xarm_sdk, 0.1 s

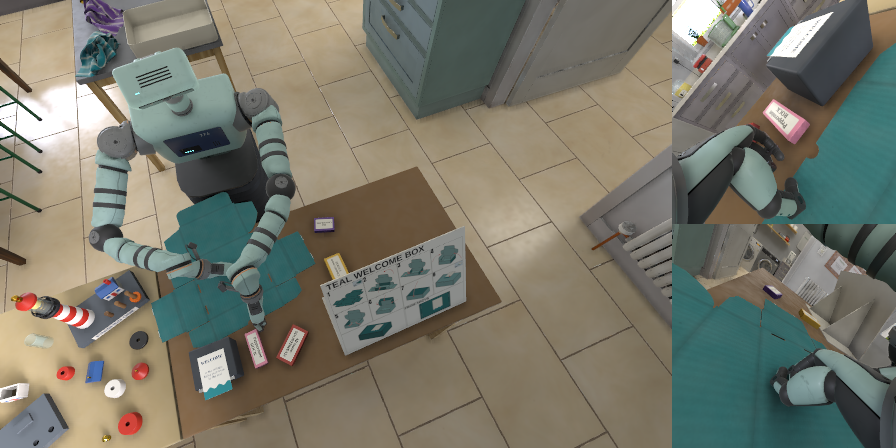R 547 -10 771, -10 13 -99, 32 94 9, 0, tips 29 55 84, 17 36 53, 4 34 54. L 730 52 798, -12 0 -99, -99 -2 12, 15, tips 14 -20 90, 14 -59 91, 5 -37 62. Base. Camera 1029 251 1878, -44 10 -89, 29 96 -4
right.set_servo_cartesian([547.3, -9.7, 771.5, 174.8, -8.0, 162.2])
right.set_gripper_position(0)
right.move_thumb(29.3, 55.3, 84.4)
right.move_index(17.4, 35.6, 53.2)
right.move_middle(4.2, 33.6, 53.6)
left.set_servo_cartesian([729.9, 51.8, 797.9, 173.0, 0.2, -89.0])
left.set_gripper_position(162)
left.move_thumb(13.5, -19.9, 90.4)
left.move_index(14.2, -59.2, 91.1)
left.move_middle(5.4, -36.5, 62.0)
base.move(0.0, 0.0, 0.0)

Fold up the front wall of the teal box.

right.set_servo_cartesian([546.5, -10.2, 761.2, 175.0, -8.0, 162.2])
right.move_thumb(29.5, 54.6, 85.8)
right.move_index(17.4, 35.6, 53.1)
right.move_middle(4.2, 33.6, 53.5)
left.set_servo_cartesian([730.0, 51.7, 797.0, 173.1, 0.1, -89.0])
left.set_gripper_position(165)
left.move_thumb(13.5, -19.8, 90.4)
left.move_index(14.1, -59.3, 91.2)
left.move_middle(4.7, -36.5, 62.2)
